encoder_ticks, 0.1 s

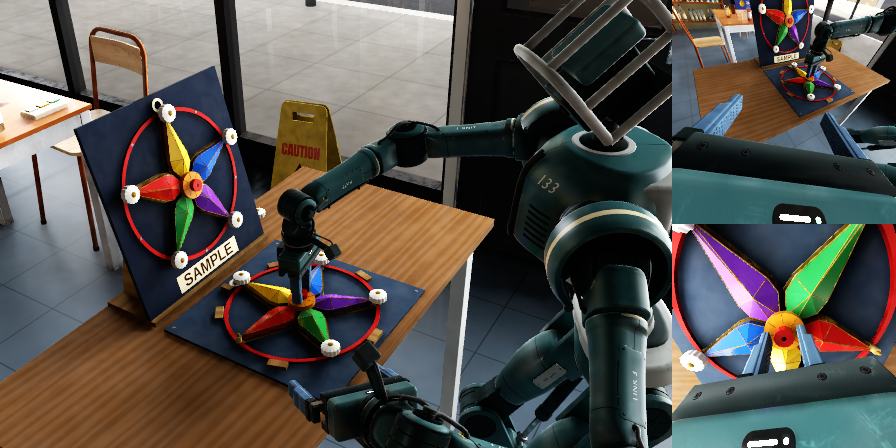R joints 81 14 -92 61 -96 82 -116, 563 -75 55, 0 0 -100, 27 96 0, 35. L joints 5 62 28 91 -59 85 -64, 437 421 289, 50 -79 -36, -87 -48 -13, 110. Torso joints 363. Base. Camera 361 1120 975, 9 -84 -53, -100 -10 -1
2966,2205,999,2747,960,2979,727,35,2102,2759,2363,3083,1381,3015,1324,110,363,0,0,2048

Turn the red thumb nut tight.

2966,2205,999,2747,960,2979,727,16,2102,2759,2363,3083,1381,3015,1324,110,363,0,0,2048
